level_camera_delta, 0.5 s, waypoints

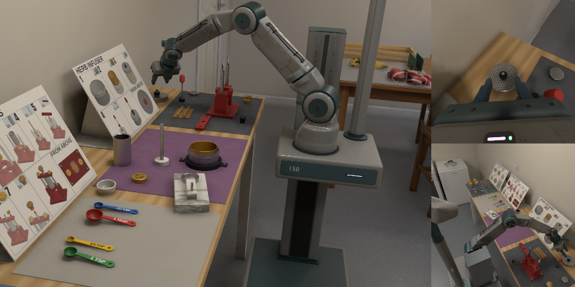R -212 558 1981, -30 74 60, 89 0 45, 49. Base. Camera 651, 2 39 92, 100 -4 0

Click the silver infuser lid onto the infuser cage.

R496509506500500500500 B500500500
